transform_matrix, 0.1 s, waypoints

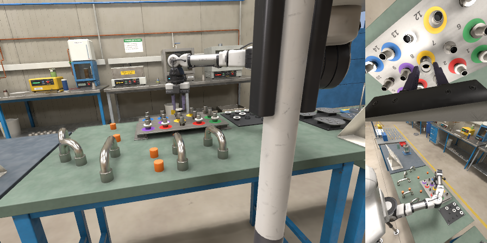R 815 209 99, 0 0 -100, -33 -95 0, 35. Base. Camera -144 342 313, 95 -14 -29, -17 -98 -6
matrix: 0.946 -0.325 0.003 0.815 -0.325 -0.946 -0.001 0.209 0.003 -0.001 -1.000 0.099; gripper: 0.035
base: 0.000 0.000 0.000

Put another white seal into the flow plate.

matrix: 0.946 -0.325 -0.004 0.814 -0.325 -0.946 0.003 0.210 -0.004 -0.002 -1.000 0.098; gripper: 0.024
